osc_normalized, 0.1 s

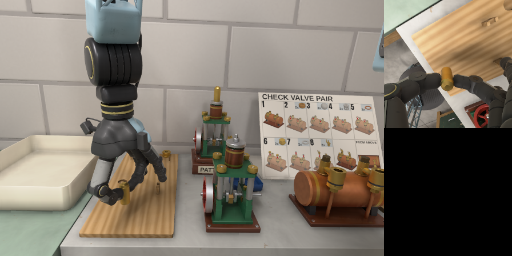R 317 581 85, 6 0 -100, 99 -16 6, 16, tips 0 -22 157, 30 97 175, 0 17 160, -30 98 175. Base. Camera -63 310 376, 91 29 -29, 32 -95 4

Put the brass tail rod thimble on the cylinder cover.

[0.050, -0.089, 0.091, 0.000, 0.000, 0.000, 0.99, 0.000, 0.000, 0.000, 0.000, 0.000, 0.000, 0.000, 0.000, 0.000, 0.000, -0.014, 0.003, 0.000, 0.000, 0.000]
